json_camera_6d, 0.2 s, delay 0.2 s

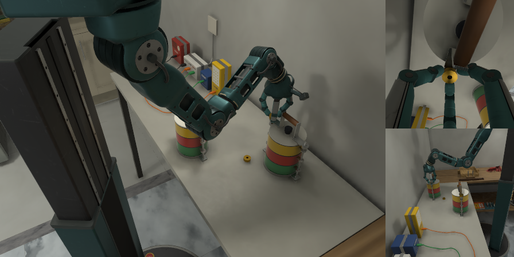R 284 -48 1067, 3 76 65, -97 19 -17, 27, tips 0 -20 152, 20 11 152, -19 11 152. Base. Camera 860, -4 -75 -66
{"arm": {"position": [0.284, -0.048, 1.067], "rotation": [0.259, 0.625, -0.736, -0.965, 0.194, -0.175], "gripper": 0.027, "thumb": [0.000, -0.020, 0.152], "index": [0.020, 0.011, 0.152], "middle": [-0.019, 0.011, 0.152]}, "base": [0.000, 0.000, 0.000]}

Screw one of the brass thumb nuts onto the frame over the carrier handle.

{"arm": {"position": [0.284, -0.048, 1.068], "rotation": [0.300, 0.622, -0.723, -0.953, 0.218, -0.208], "gripper": 0.008, "thumb": [0.000, -0.012, 0.149], "index": [0.008, 0.005, 0.146], "middle": [-0.008, 0.005, 0.147]}, "base": [0.000, 0.000, 0.000]}
